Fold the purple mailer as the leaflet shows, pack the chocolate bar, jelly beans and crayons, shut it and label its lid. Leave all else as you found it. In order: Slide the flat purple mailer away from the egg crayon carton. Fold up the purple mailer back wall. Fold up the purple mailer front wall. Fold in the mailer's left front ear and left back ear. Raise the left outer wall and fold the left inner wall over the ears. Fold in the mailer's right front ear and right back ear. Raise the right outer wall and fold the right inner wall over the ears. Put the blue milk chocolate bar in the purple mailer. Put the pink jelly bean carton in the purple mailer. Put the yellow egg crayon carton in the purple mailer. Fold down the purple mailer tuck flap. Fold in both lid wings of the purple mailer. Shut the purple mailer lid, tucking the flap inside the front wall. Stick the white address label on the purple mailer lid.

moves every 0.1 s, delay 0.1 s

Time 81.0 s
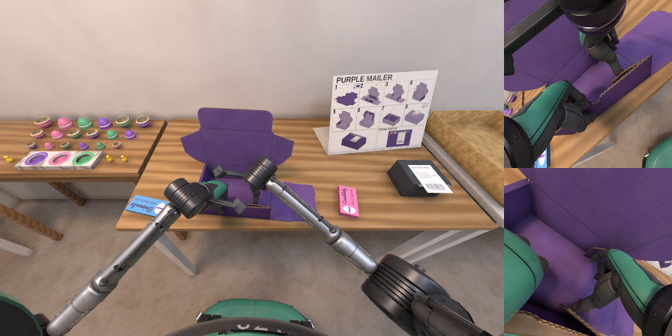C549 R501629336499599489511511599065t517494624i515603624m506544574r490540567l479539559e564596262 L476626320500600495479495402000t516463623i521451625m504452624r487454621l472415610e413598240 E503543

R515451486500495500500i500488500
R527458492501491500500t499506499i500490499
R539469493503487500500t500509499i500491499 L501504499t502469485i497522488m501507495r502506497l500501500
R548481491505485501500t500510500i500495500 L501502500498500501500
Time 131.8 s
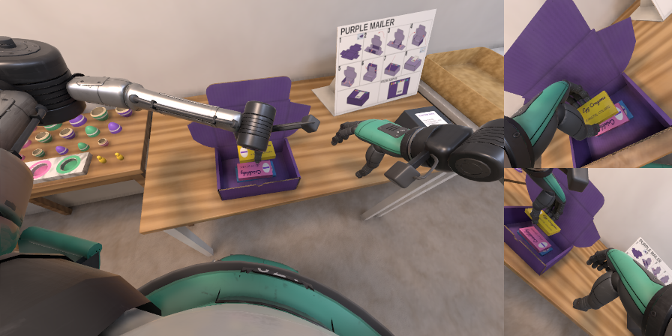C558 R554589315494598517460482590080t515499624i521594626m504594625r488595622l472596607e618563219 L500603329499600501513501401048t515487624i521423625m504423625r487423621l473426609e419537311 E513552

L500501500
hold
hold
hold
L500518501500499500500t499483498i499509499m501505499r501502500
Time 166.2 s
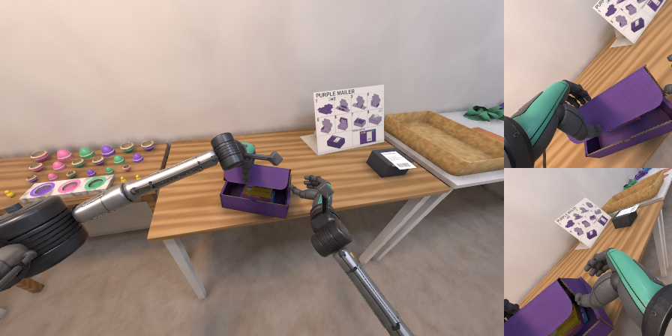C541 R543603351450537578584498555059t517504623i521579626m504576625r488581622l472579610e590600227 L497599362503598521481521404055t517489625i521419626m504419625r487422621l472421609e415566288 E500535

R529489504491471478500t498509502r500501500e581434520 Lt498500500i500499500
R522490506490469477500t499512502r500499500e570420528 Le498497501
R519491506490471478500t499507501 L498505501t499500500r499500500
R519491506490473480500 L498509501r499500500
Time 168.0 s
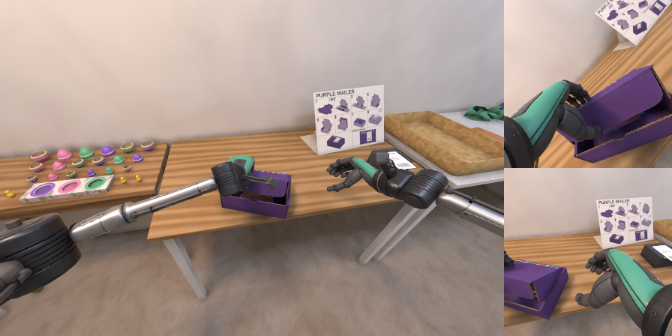C541 R559598352442576529528485595056t515511624i521582625m504582625r488583622l473585609e623556241 L497608362506594532482533407057t516491624i521419625m504418625r487422621l472422609e413571283 E500535

Lm500501500
hold
L500502501
L500506500500502500500
L500511499501503500500
L500512497501503500500
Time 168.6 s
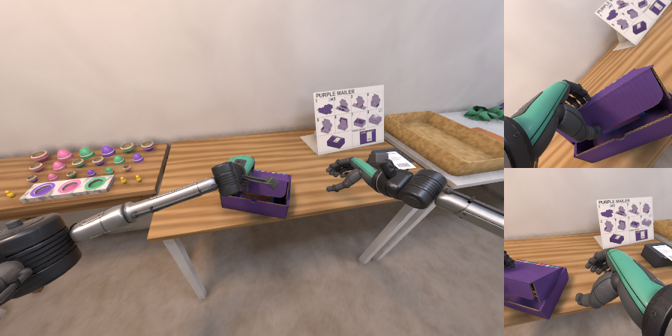C541 R559598352442576529528485595056t515511624i521582625m504582625r488583622l473585609e623557241 L497609362506594532480533408058t516492624i521419625m504419625r487422621l472422609e412572283 E500535

L499512494t500496500
L499511493497500501500t500493500i500502500
L499511493492500502500t500489500i500504500m500503500
L499509493488502502500m500505500
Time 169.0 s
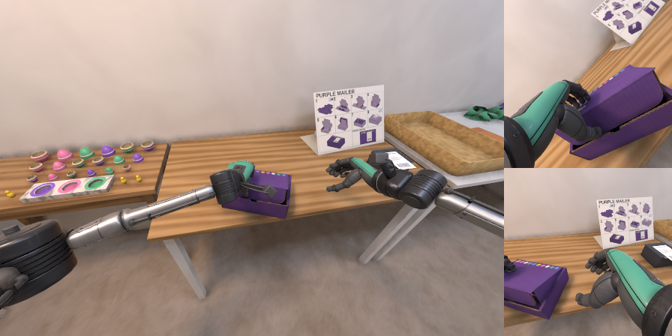C541 R559598352442576529528485595056t515511624i521582625m504582625r488583622l473585609e623557241 L497612360506594532479533408060t516493624i521418625m504416625r487421621l472422609e412573281 E500535

L498508492486503503500
L498508493485503504500r500501500e504489509
L499508496484502504500i500504500l500501500
L500508499486501503500t499500500i500500501m500502500r500496500l500493500
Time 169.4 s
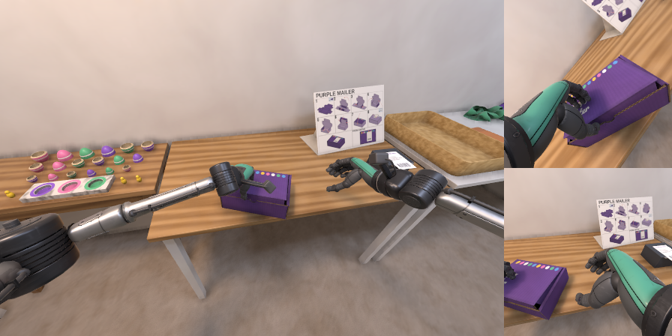C541 R559598352442576529528485595056t515511624i521582625m504582625r488583622l473585609e623557241 L496616356503599515475516405049t516484624i521421625m504417625r487422621l472422609e413570283 E500535

L500510499489500502500t499502500i500498501m500501500r500495500
L500508499t499506500i500496500m500499500r500495500
Li500496500m500498500
Li500496500
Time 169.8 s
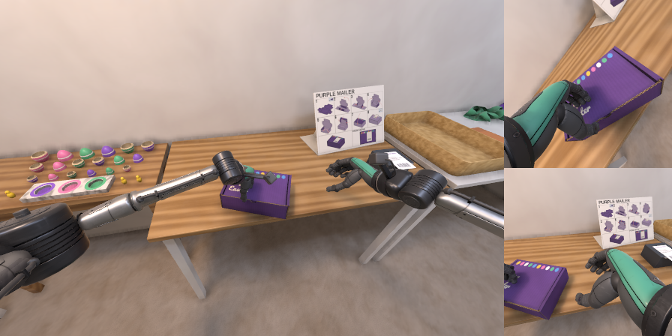C541 R559598352442576529528485595056t515511624i521582625m504582625r488583622l473585609e623557241 L496618356500600501474501403050t515485624i521420625m504419625r487418621l472416609e416569286 E500535

Li500496500
L500502500
L500479499502500500500i501496500
L500450497505500499500i501496501
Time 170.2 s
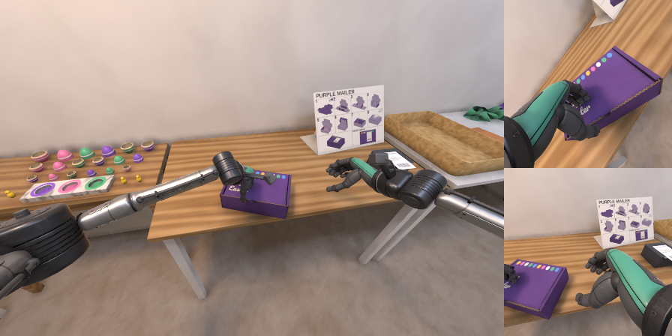C541 R559599352442576529528485595056t515511624i521582625m504582625r488583622l473585609e623557241 L496618355500600501474501403055t515488624i521418625m504417625r487417621l472416609e416569286 E500535

L499430498505500499500i500500501e491476508
L500430498i500502500e496473510
R500499499 L500453500501500500500e500481508
L501480500
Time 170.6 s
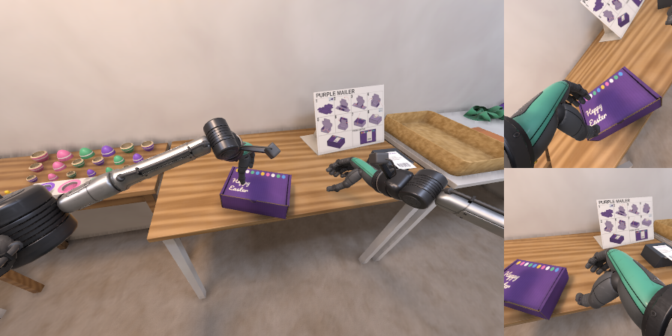C541 R559598352442576529528485595056t515511624i521582625m504582625r488583622l473585609e623557241 L496592355501600507474507404056t515488624i521417626m504417625r487417621l472416609e413561289 E500535

hold
hold
hold
B502496499
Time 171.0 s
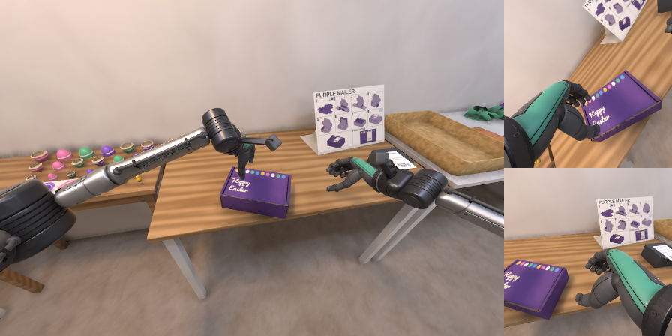C541 R559598352442576529528485595056t515511624i521582625m504582625r488583622l473585609e623556241 L496590355501600507474507404056t515488624i521418625m504417625r487417621l472416609e413559289 E500535

B507488497
B513478494
B519469491
B523461489
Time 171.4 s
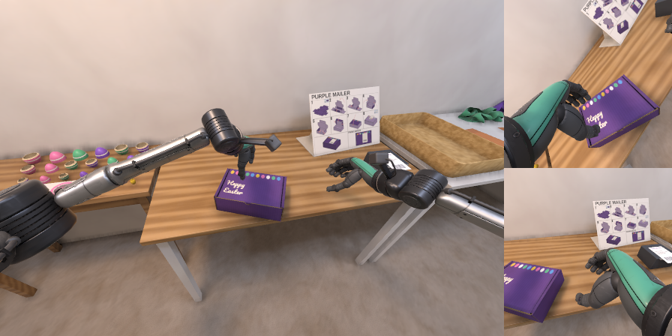C540 R560598352442576529528485595056t515511624i521582625m504582625r488583622l473585609e623557241 L496590355501600507474508404056t515488624i521418625m504417625r487417621l472416609e412559289 E500535

B527454488
B530448486
B533444485
B535441484
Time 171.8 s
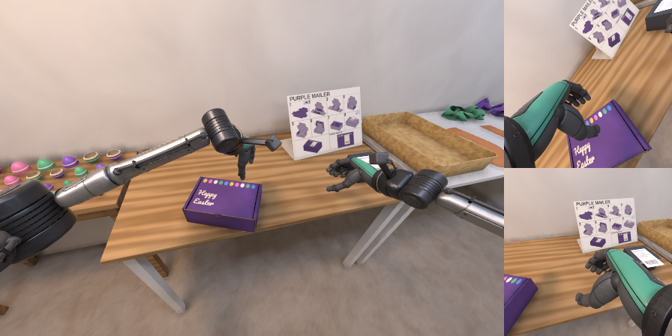C541 R559598352442576529528485595056t515511624i521582625m504582625r488583622l473585609e624557241 L496590355501600507474507404056t515488624i521418625m504417625r487417621l472416609e413559290 E500535

B535439484
B535439483
B534442484
B532445485
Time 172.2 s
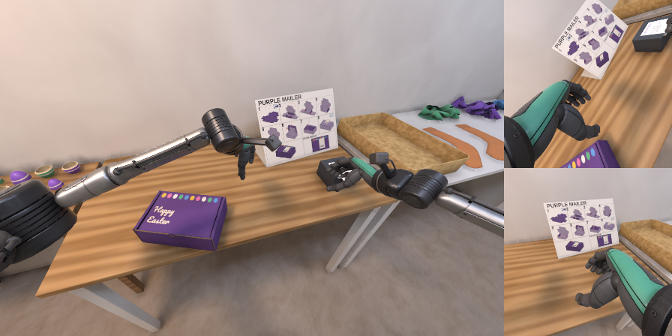C541 R559598352442576529528485595056t515511624i521582625m504582625r488583622l473585609e623556241 L495590355501600507474507404056t515488624i521418625m504417625r487417621l472416609e412559289 E500535

B529450486
B526456488
B522464490
B517472492
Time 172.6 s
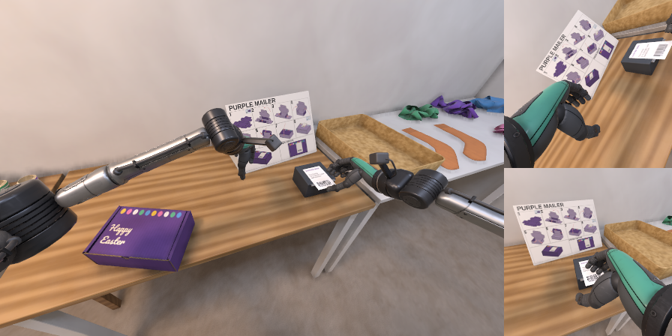C541 R559599352442576529528485595056t515511624i521582625m504582625r488583622l473585609e620556240 L495590355500600507474507404056t515488624i521418625m504417625r487417621l472416609e410559287 E500535

B511481494
B506490497
hold
hold
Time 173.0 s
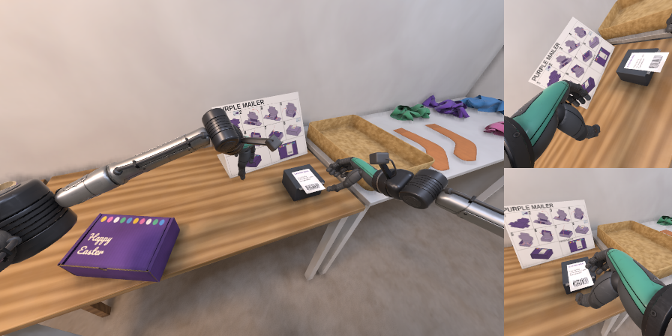C541 R559599352442576529528486595056t515511624i521582625m504582625r488583622l473585609e622556240 L495590355500600507474507404056t515488624i521418625m504417625r487417621l472416609e412559289 E500535

hold
hold
hold
hold
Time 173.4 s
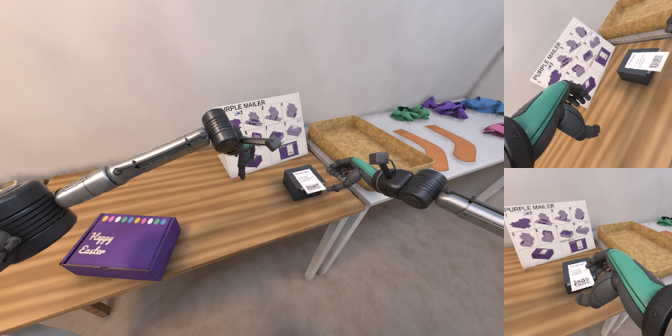C541 R559598352442576529528485595056t515511624i521582625m504582625r488583622l473585609e623556241 L496590355501600507474507404056t515488624i521418625m504417625r487417621l472416609e413559289 E500535

hold
hold
R499507495511498493500t500504500i500496500m500496500r500496500l500496500e498513488
R498515491522496485500t500505500i500495500m500495500r500495500l500495500e494528477
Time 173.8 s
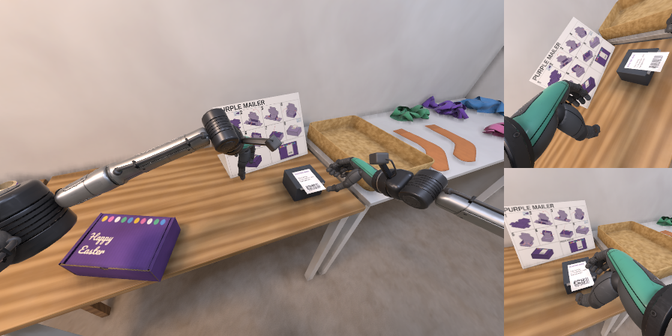C541 R559599352444576533527479594055t515511624i521581625m504581625r488583622l473584609e623558239 L496590355501600507474507404056t515488624i521418625m504417625r487417621l472416609e413559289 E500535

R497520487527495482500i500495500m500495500r500495500l500495500e486543467
R498518487529495482500t500504500i500495500m500496500r500495500l500495500
R500520486529495481500t500504500l500497500
R501522486529496480500t500501500i500499500m500499500
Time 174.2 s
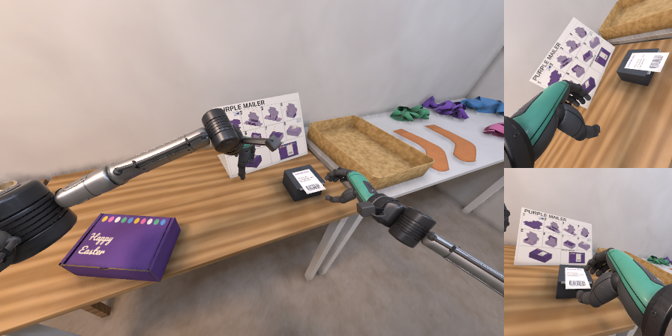C541 R559606348458572555512444582045t515516624i521576625m504576625r488577622l473578609e618572229 L496590355501600507474507404056t515488624i521418625m504417625r487417621l472416609e413559289 E500535

R501524489529496480500t500506499i500497499m500498499
R500526493528496481500t500501500i501500500m500499500
R496527505521497486500t500506499i500497500m500498500
R492523518512498491500t500499501i500501501m500500501
